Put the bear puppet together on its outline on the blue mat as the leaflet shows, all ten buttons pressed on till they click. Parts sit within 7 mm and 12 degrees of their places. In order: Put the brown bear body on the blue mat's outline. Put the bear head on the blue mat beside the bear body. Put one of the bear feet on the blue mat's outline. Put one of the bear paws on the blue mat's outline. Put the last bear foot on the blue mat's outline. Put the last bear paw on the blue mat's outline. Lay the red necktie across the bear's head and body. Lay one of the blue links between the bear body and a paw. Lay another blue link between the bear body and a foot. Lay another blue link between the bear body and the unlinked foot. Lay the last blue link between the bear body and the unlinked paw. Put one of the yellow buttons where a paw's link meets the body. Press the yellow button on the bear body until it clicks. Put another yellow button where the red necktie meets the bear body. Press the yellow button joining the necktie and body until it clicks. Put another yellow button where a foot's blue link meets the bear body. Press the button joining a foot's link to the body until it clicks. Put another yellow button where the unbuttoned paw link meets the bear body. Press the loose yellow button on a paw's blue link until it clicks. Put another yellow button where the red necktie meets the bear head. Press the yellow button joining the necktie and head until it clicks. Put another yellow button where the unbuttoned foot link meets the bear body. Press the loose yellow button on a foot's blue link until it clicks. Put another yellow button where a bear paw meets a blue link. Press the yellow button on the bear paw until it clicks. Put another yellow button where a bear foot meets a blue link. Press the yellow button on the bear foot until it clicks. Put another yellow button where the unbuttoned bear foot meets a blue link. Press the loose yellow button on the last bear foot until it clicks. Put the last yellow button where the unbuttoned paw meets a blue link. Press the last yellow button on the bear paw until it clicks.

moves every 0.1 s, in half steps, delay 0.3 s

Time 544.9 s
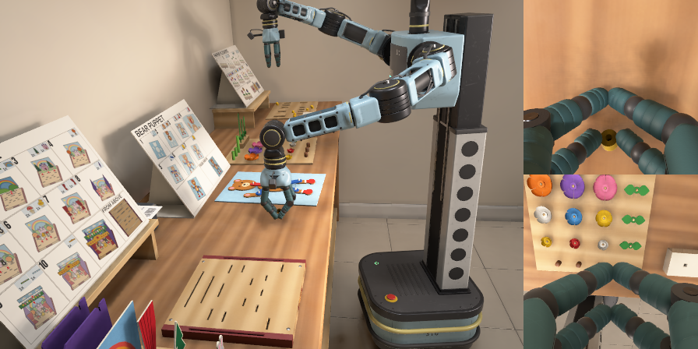C521 R508556684503600500510500599000t519495630i519508630m481507630r481493630e572524719 L502636519500600497401500514000t519505631i519491630m481485631r481512631e578563519

L503502501
hold
hold
hold
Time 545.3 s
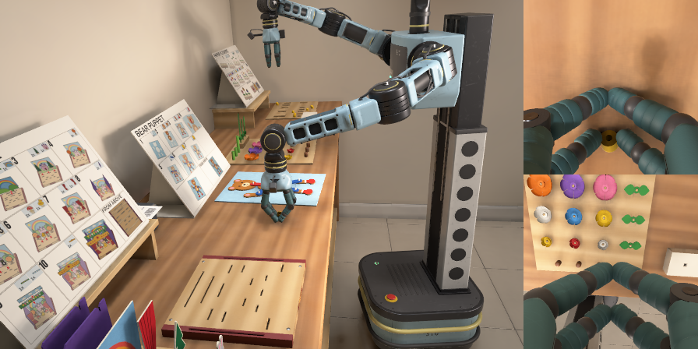C521 R508556685503600500510500599000t519495630i519508630m481507630r481493630e572523719 L502638519499600497401500514000t519505631i519491630m481485631r481512631e577564519

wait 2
Lt500499499i500503499m500504499r500496498
L501498502t500505500i500498500m500501500r500500499
Lt500513501i500491501m500497501r500505500
Lt500515501i500488501m500495501r500507501
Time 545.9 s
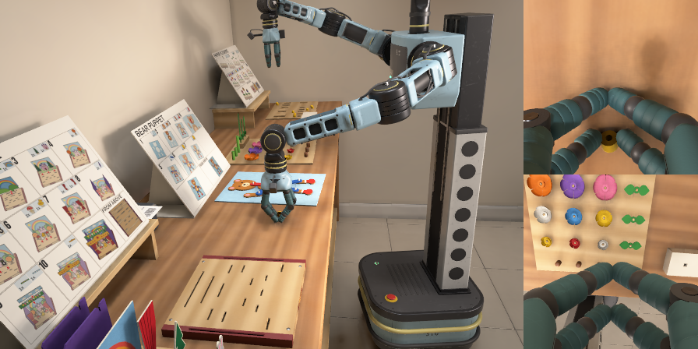C521 R508556684503600500510500599000t519495630i519508630m481507630r481493630e572524719 L502638519499600497401500514000t519505631i519491630m481486631r481512631e577564519

L503496501m500495500r500507500
hold
Lr500502500
hold
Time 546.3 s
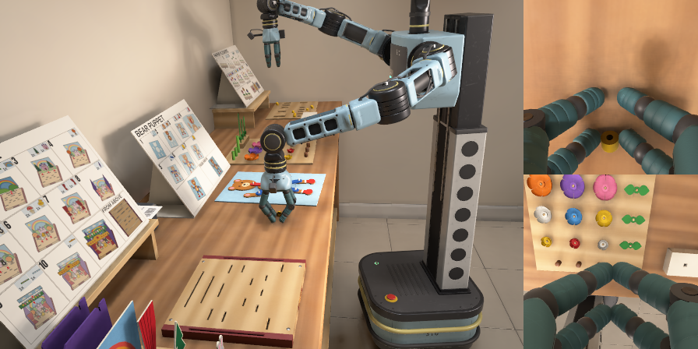C521 R508556684503600500510500599000t519495630i519508630m481507630r481493630e572524719 L502638519499600497401500514013t519515631i519485631m481484631r481515631e577564519

Lt500499500i500501500
L501496502i500501500
Ri500497499 L502496503496500500500
L502494503489500502500
L503494505479500504500
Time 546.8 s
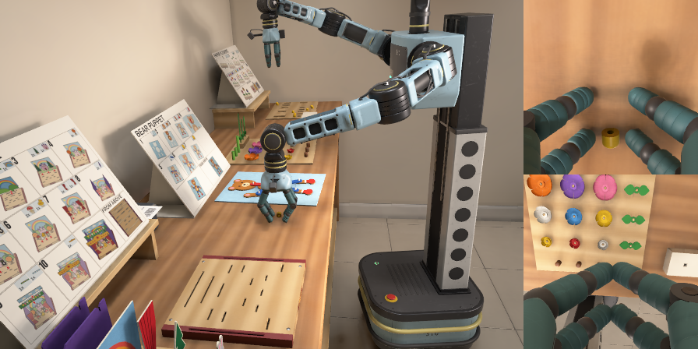C521 R508556685503600500510500599000t519495630i519508630m481507630r481493630e572524719 L502638519499600497401500514024t519520631i519480631m481480631r481520631e577564519

L503492505466500506500
L504490509454500506500
L503488512448500507500
L503490512442500509500
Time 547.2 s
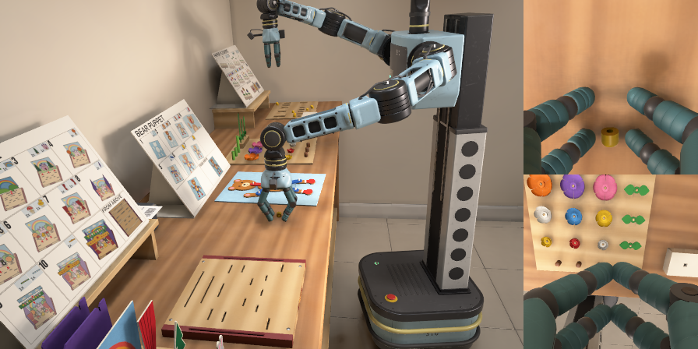C521 R508556684503600500510500599000t519495630i519508631m481507630r481493630e572524719 L502637519498599490401500514023t519520631i519480631m481480631r481520631e578563519

L503492512440500510500
L503492512440500510500
L504492514439500508500
L504496514439500508500
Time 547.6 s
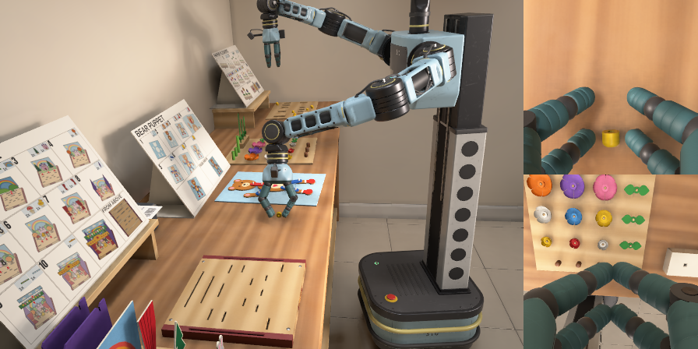C521 R508556685503600500510500599000t519495630i519508631m481507630r481493630e572524719 L503636520495592462401500514023t519519631i519480631m481480631r481520631e576562520

L504498514439500508500
L503500512442500509500
L503498512448500507500
L504498509457500506500
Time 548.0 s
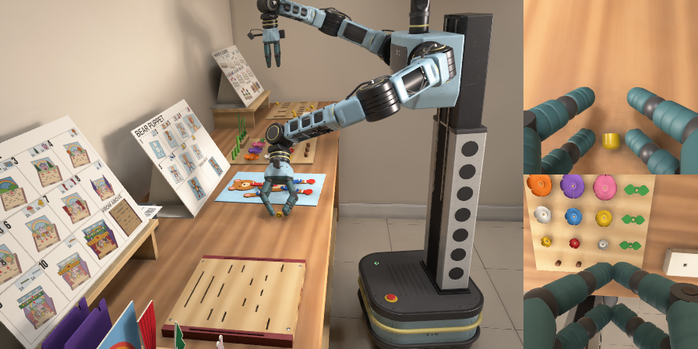C521 R508556685503600500510500599000t519495630i519508631m481507630r481493630e572524719 L503635521491574433401500514023t519519631i519480631m481480631r481520631e572563525

L503500508467500504500
L503500505479500504500
L502498503488500503500
L504498502494500502500
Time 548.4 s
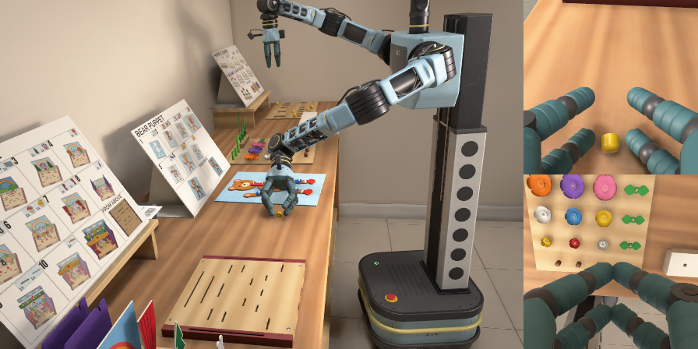C521 R508556685503600500510500599000t519495630i519508631m481507630r481493630e572523719 L503634523488552415401500514023t519519631i519480631m481480631r481520631e567567534

hold
hold
hold
L502502503
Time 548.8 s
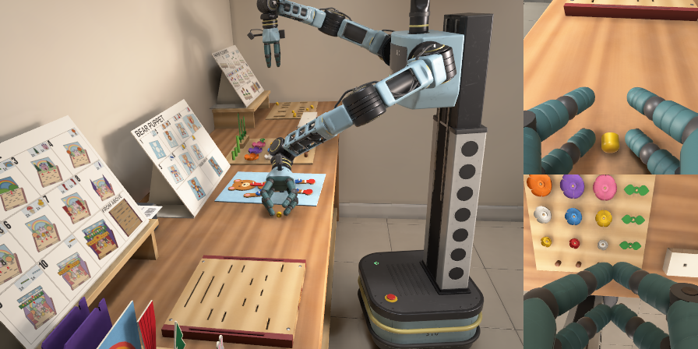C521 R508556685503600500510500599000t519495630i519508631m481507630r481493630e572523719 L503634523488546412401500514023t519519631i519480631m481480631r481520631e565569537

L503502508
L503504508
hold
hold
hold
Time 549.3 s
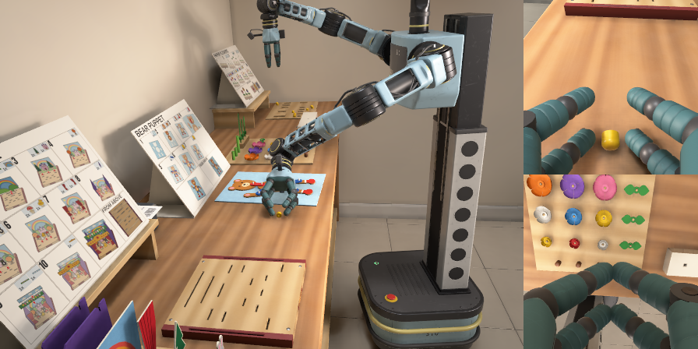C521 R508556685503600500510500599000t519495630i519508631m481507630r481493630e572524719 L503635524488545412401500514023t519519631i519480631m481480631r481520631e565569537

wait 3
L502498499
hold
Rm500497499
hold
hold
Lt500494500i500505500m500505500r500495500
hold
Lt500494500i500505500r500494500
Lt500494500i500505500m500505500r500494500
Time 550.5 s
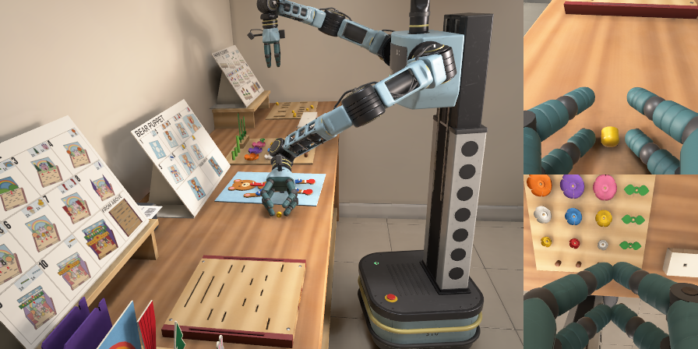C521 R508556685503600500510500599000t519495630i519508631m481507630r481493630e572524719 L503635524488545412401500514023t519519631i519480631m481480631r481520631e565570538

Lt500494500i500505500m500505500r500495500
Lt500494500i500505500m500505500r500497500
Lt500494500i500505500m500499500r500500499
L502500499i500505500m500499499
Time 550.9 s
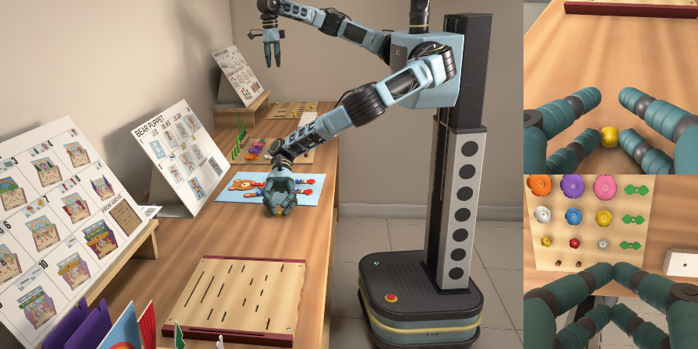C521 R508556685503600500510500599000t519495630i519508631m481507630r481493630e572524719 L503635524488545412401500514011t519513632i519486631m481485631r481514631e565570538

Li500505500
Lt500498499i500503499m500505499r500496499
Lt500494497i500507496m500510497r500491497
L503498501t500496497i500504497m500507498r500493498
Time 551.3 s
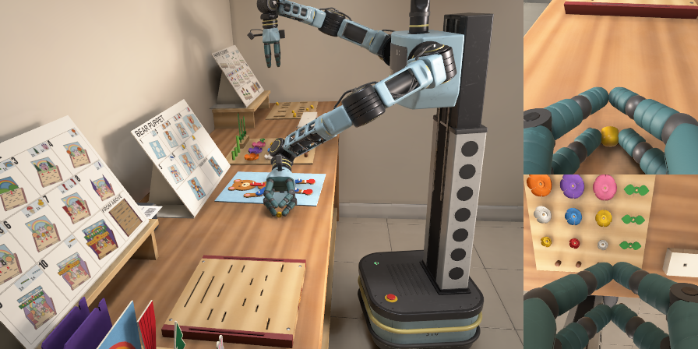C521 R508556685503600500510500599000t519495630i519508631m481507630r481493630e572524719 L503635524488546412401500514000t519506632i519491631m481485632r481514631e565570538

Lt500496498
Lm500506498
Lt500497499
hold
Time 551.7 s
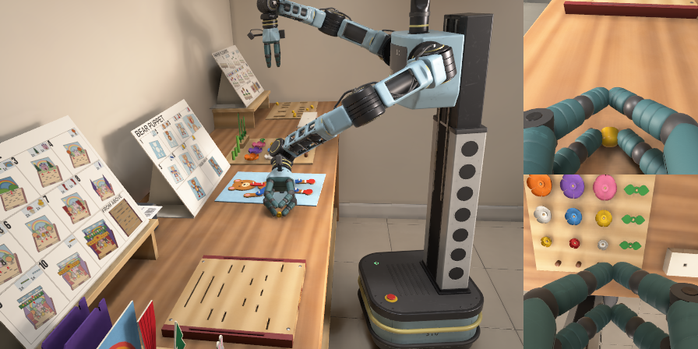C521 R508556685503600500510500599000t519495630i519508631m481507630r481493630e572524719 L503635524488545412401500514000t519504631i519492631m481486631r481513631e565570538

L503496501
L503492501
L502488499
L502486499t500498499
L502488499
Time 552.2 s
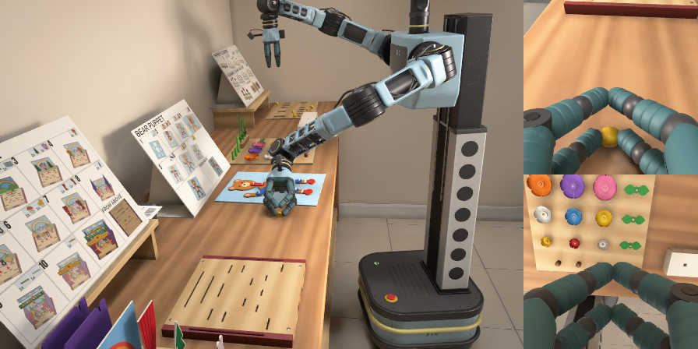C521 R508556685503600500510500599000t519495630i519508631m481507630r481493630e572524719 L503635524488546412401500514000t519504631i519492631m481486631r481513631e565570538

hold
hold
hold
L503498501i500504499
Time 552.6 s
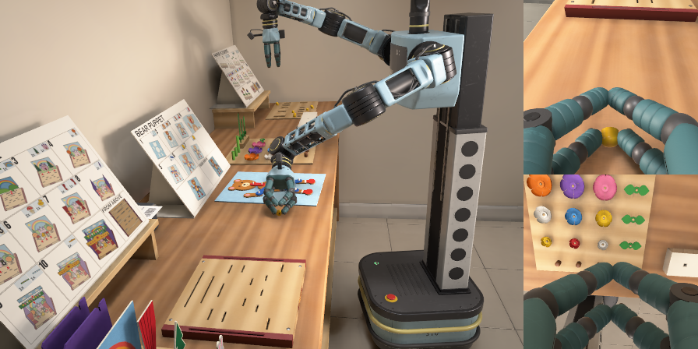C521 R508556685503600500510500599000t519495630i519508631m481507630r481493630e572524719 L503633524488546412401500514000t519505631i519492631m481486631r481513631e565569537

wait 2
L502496499504500500500
Rm500496499r500504499 L502494499511500498500i500503498
L501492494521500496500
L502494492533500496500
L502494489545500492500
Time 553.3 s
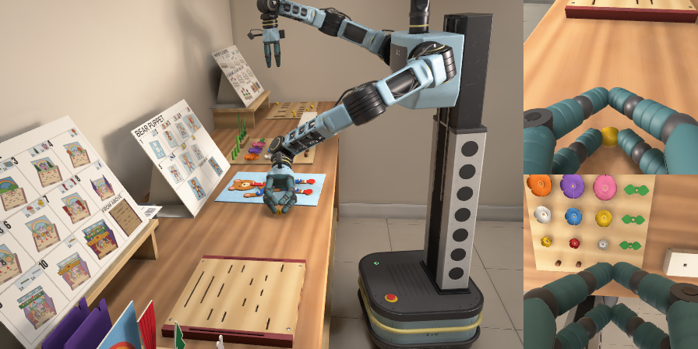C521 R508556685503600500510500599000t519495630i519508631m481507630r481493630e572524719 L503633524488546412401500514000t519505631i519492631m481486631r481513631e565568537

L501496487554500491500t500498499
L500494488559500493500
Ri500496498 L500496488559500493500
L500498488561500492500
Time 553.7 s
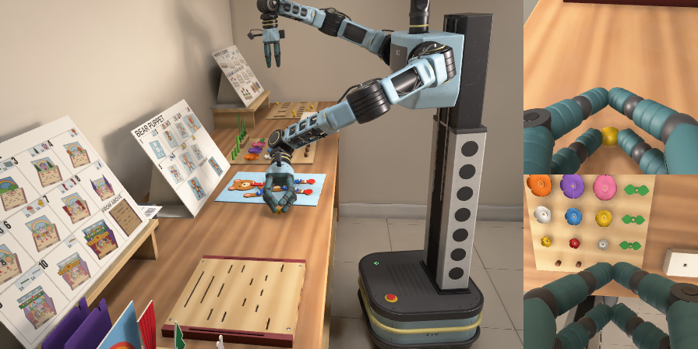C521 R508556685503600500510500599000t519495630i519508631m481506631r481493630e572524719 L503633523489559420401500514000t519505631i519491630m481486631r481513631e568565531

L500500488561500492500
L500502488561500492500
L500504488561500492500
L501506490558500494500
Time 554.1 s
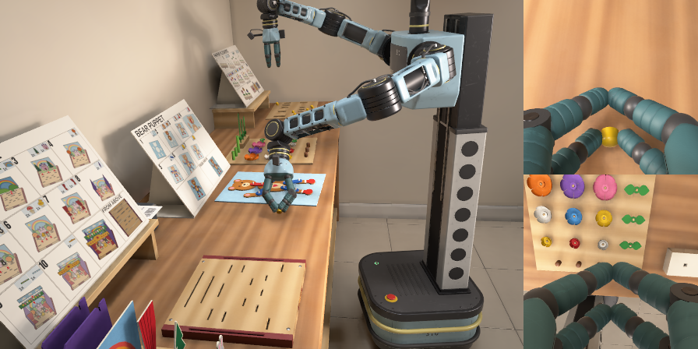C521 R508556685503600500510500599000t519495630i519508630m481506631r481493630e572524719 L503633522493582443401501514000t519505631i519491630m481486631r481513631e573562523

Ri500497499 L501508490553500494500
Rm500497498 L500508493543500496500
L502510496534500497500
L502510499521500499500
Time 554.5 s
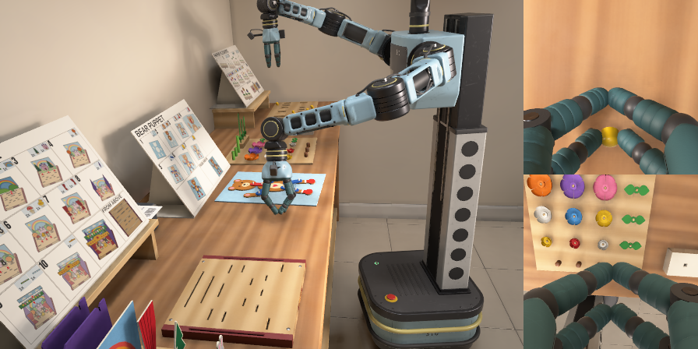C521 R508556685503600500510500599000t519495630i519508630m481506631r481493630e572524719 L503634521497596474401501514000t519505631i519491630m481486631r481513631e577562519

Rr500503498 L503510501512500500500
L503508501
hold
L503504501500500500500
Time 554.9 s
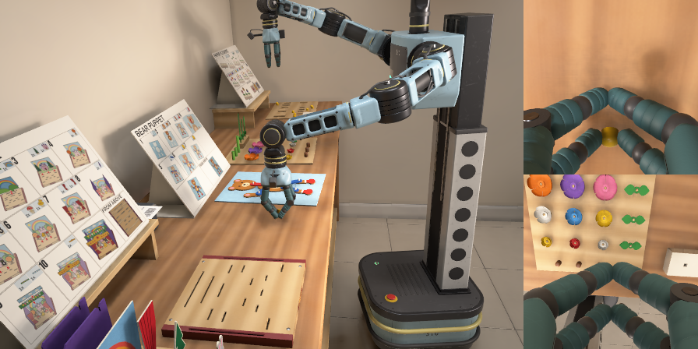C521 R508556684503600500510500599000t519495630i519508630m481507630r481494630e572524719 L502636520499600495401500514000t519505631i519491630m481486631r481513631e578563519

hold
hold
hold
hold
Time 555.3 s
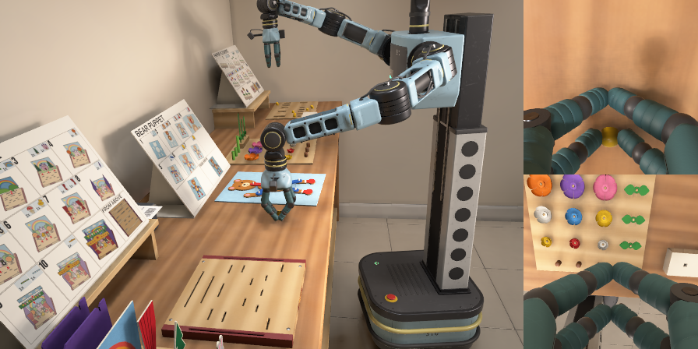C521 R508556684503600500510500599000t519495630i519508630m481507630r481493630e572524719 L502637520499600497401500514000t519505631i519491630m481486631r481513631e578564519

Lt500500499i500502499m500505498r500495498
L503500501t500506500i500497500m500501499r500499499
Lt500513501i500491501m500497500r500504500
Lt500514501i500489501m500496500r500505500
Lt500510500m500496500r500505500
L501498502t500504500
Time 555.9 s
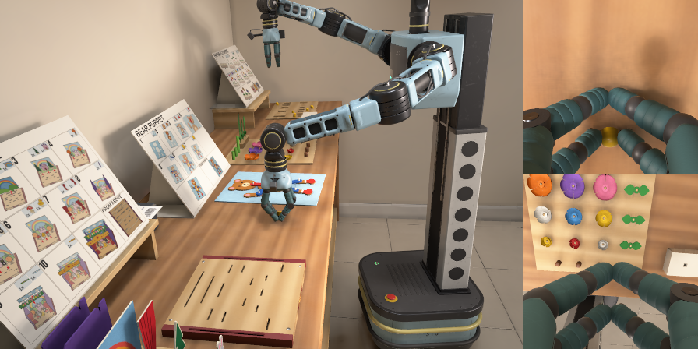C521 R508556684503600500510500599000t519495630i519508630m481507630r481493630e572524719 L503638520500600497401500514000t519506630i519491630m481486631r481513631e578564519

Li500498500
L501496502t500499500i500501500
L503494501i500501500
L503494501
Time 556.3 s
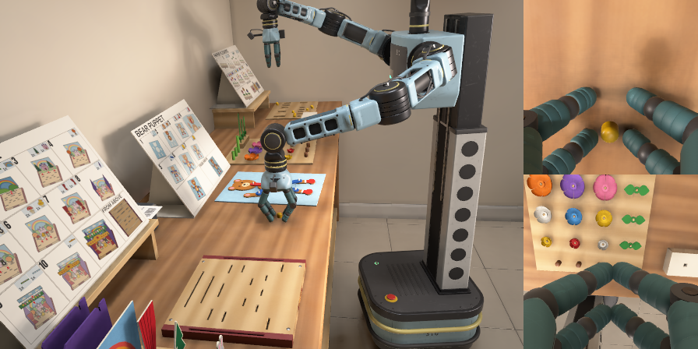C521 R508556684503600500510500599000t519495630i519508630m481507630r481493630e572524719 L503638520500600497401500514022t519519631i519481631m481482631r481518631e578564519

L502490503
L504488509502500499500
L505484518504500500500
L507484526506500498500
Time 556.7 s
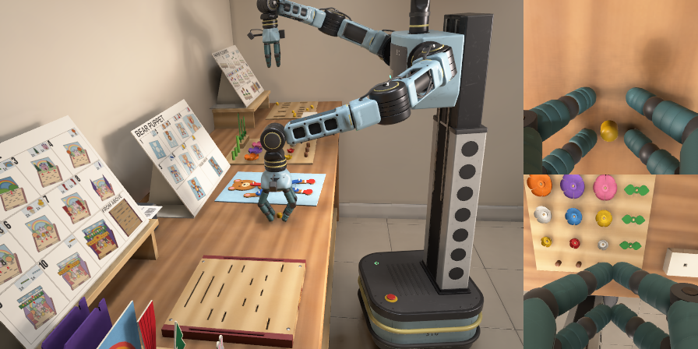C521 R508556684503600500510500599000t519495630i519508630m481507630r481493630e572524719 L502638520500600497401500514021t519519631i519481631m481481631r481519631e578564519

L507486533507500500500
L508488538507500500500
L507492533506500498500
L506496525506500498500
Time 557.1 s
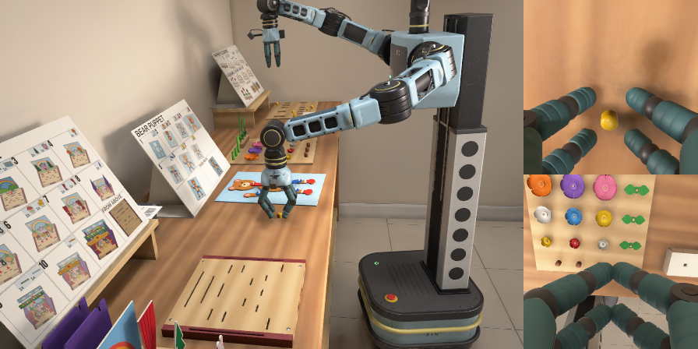C521 R508556684503600500510500599000t519495630i519508630m481507630r481493630e572524719 L503636522500600498401500514021t519519631i519482631m481481631r481519631e578563518

L505498516
hold
hold
hold
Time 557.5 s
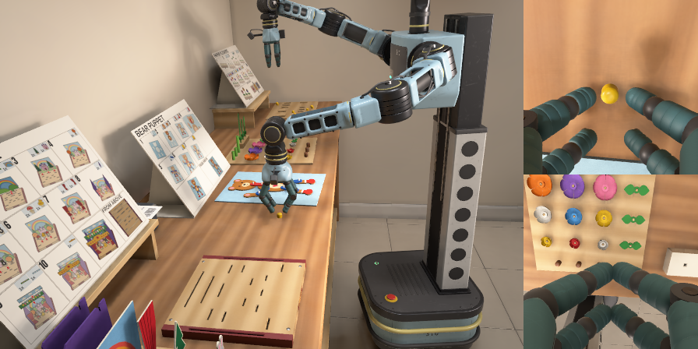C521 R508556685503600500510500599000t519495630i519508630m481507630r481493630e572524719 L503634528500600502401500514021t519519631i519482631m481481631r481519631e578563518

L503510501
L504518502
L504522502
L504518502
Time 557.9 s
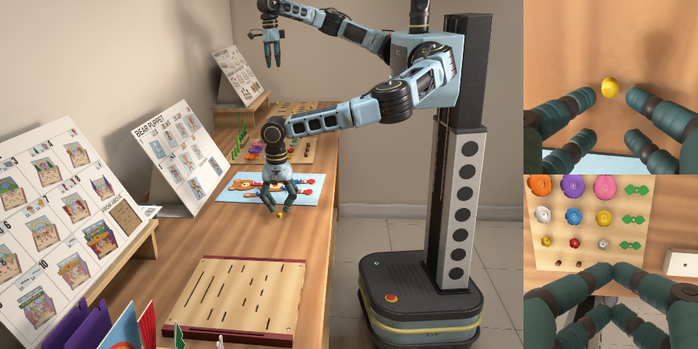C521 R508556684503600500510500599000t519495630i519508630m481507630r481493630e572524719 L504635528501600503401500514021t519519631i519482631m481481631r481519631e578563518

hold
hold
hold
hold
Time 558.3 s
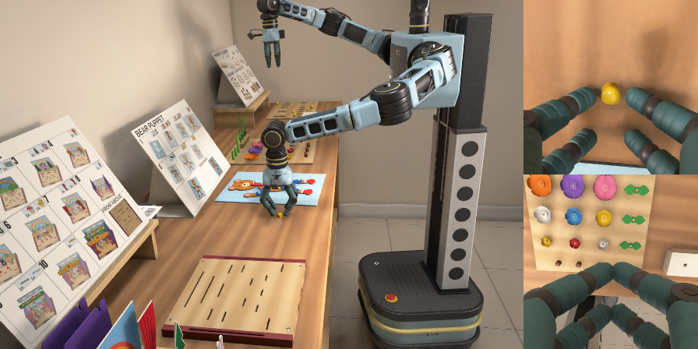C521 R508556684503600500510500599000t519495630i519508630m481507630r481493630e572524719 L504638529501600503401500514021t519519631i519482631m481481631r481519631e578564519

L501500502
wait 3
Lt500495500i500505500m500505500r500495500
hold
L503498501t500495500i500505500m500505500
Lt500495500i500505500m500505500r500495500
Lt500499500i500501500m500505500r500495500
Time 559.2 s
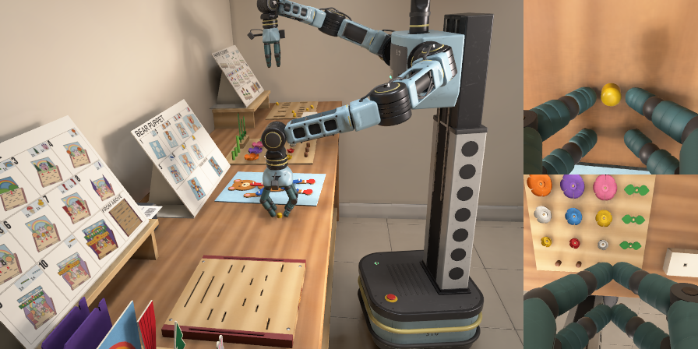C521 R508556685503600500510500599000t519495630i519508630m481507630r481493630e572524719 L504638529501600503401500514020t519518631i519482631m481482631r481518631e578565519

Lm500505500r500495500
Lt500501499m500505500r500495500
Lm500505500r500495500
Lm500505500r500495500
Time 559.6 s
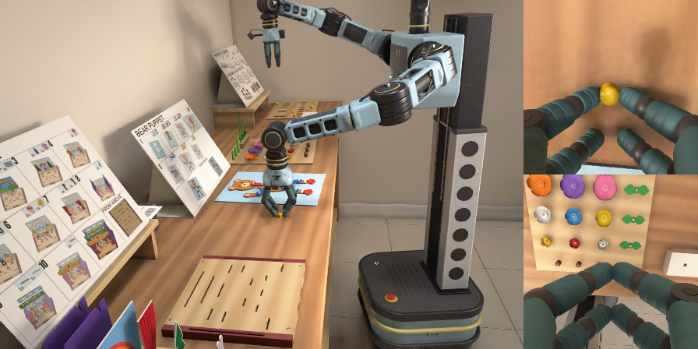C521 R508556685503600500510500599000t519495630i519508630m481507630r481493630e572524719 L504638529501600503401500514012t519513632i519485632m481488631r481512631e578565519

Lt500499500i500503499m500501499r500499499
Lt500495499i500508497m500506497r500495497
Lt500493497i500512495m500509495r500492495
Li500511496
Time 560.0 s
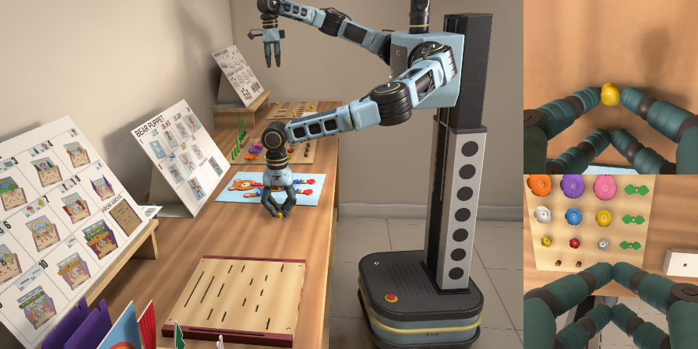C521 R508556685503600500510500599000t519495630i519508630m481507630r481493630e572524719 L504638529501600503401500514014t519515631i519485632m481493631r481507631e578565519

L501500502
Lr500492497
Lt500496499i500507498m500505498r500495498
L503500501t500497500i500505499m500503499r500497499
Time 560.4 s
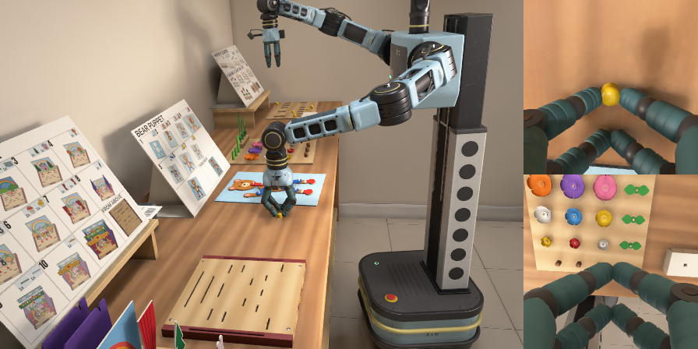C521 R508556684503600500510500599000t519495630i519508630m481507630r481493630e572524719 L504638529501600503401500514010t519513630i519487631m481494630r481506630e578565519

hold
L503498501
L503494501i500506498m500504498r500496498
L503482501t500495498i500507498m500505498r500495498
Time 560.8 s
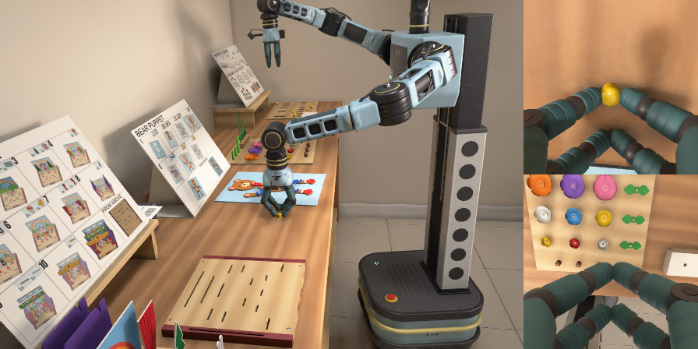C521 R508556685503600500510500599000t519495630i519508630m481507630r481493630e572524719 L504638529501600503401500514011t519514631i519487631m481494630r481506630e578565519

Rr500504499 L503466501
L504458502
L504462502t500497499i500506498m500504499r500496499
L501472502m500503499r500497499
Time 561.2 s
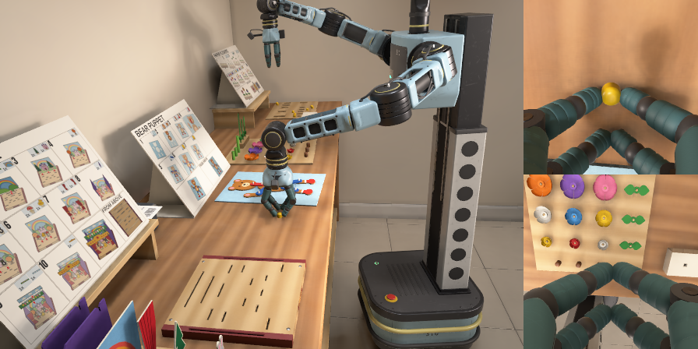C521 R508556685503600500510500599000t519495630i519508630m481507630r481493630e572524719 L504638529501600503401500514011t519514631i519487631m481494630r481507630e578564519

L501482502
Li500505498
L503496501
hold
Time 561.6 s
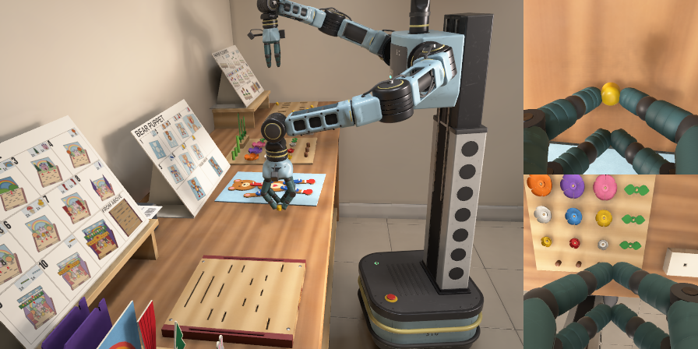C521 R508556685503600500510500599000t519495630i519508630m481507630r481494630e572524719 L504632529500600503401500514011t519513631i519486632m481494631r481507631e579562517

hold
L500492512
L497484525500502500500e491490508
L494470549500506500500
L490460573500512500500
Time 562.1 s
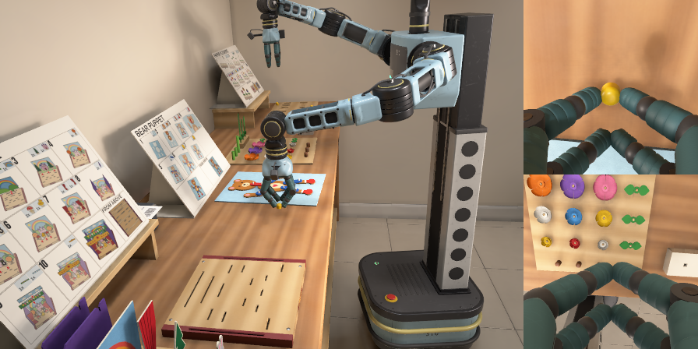C521 R508556684503600500510500599000t519495630i519508630m481507630r481494630e572524719 L504631529501600503401500514011t519513631i519486631m481494631r481507631e579562517

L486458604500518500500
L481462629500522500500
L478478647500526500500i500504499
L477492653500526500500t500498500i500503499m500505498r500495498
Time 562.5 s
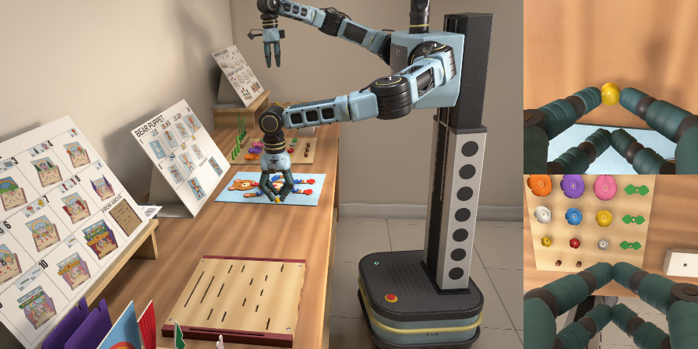C521 R508556684503600500510500599000t519495630i519508630m481507630r481494630e572523719 L503628535501600503401500517011t519513631i519486631m481494631r481507631e577560518

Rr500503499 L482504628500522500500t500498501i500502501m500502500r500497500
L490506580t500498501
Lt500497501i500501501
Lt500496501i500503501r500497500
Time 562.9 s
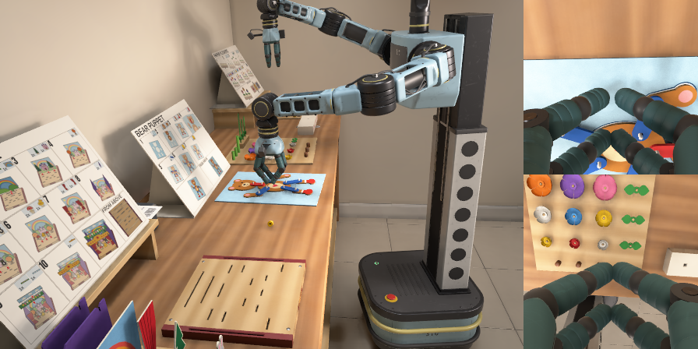C521 R508556685503600500510500599000t519495630i519508630m481507630r481494630e572523719 L499623556501600503404500530002t519510630i519492630m481494631r481507631e570560527

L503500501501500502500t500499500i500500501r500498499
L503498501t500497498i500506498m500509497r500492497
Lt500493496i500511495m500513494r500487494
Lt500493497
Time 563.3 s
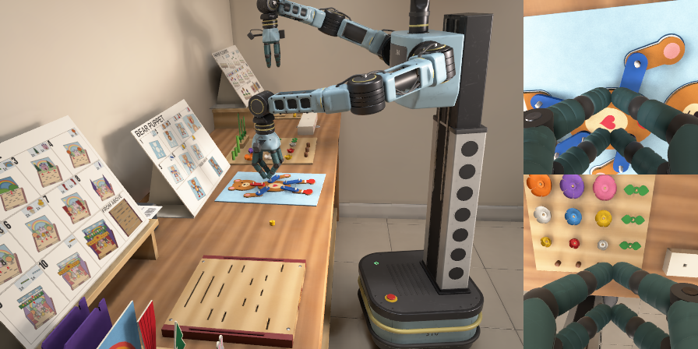C521 R508556685503600500510500599000t519495630i519508630m481507630r481494630e572523719 L497624566502600502406501535000t519507631i519493631m481493632r481507632e566561533

Lt500496499i500506498m500508497r500492497
L503492493496500500500t500499499i500503498m500504497r500496497
L505484482489498502500t500506500i500495500m500495499r500505499
L505478463475496506500t500512500i500488500m500488499r500512499
L506478444463494509500t500512500i500487500m500487500r500513500
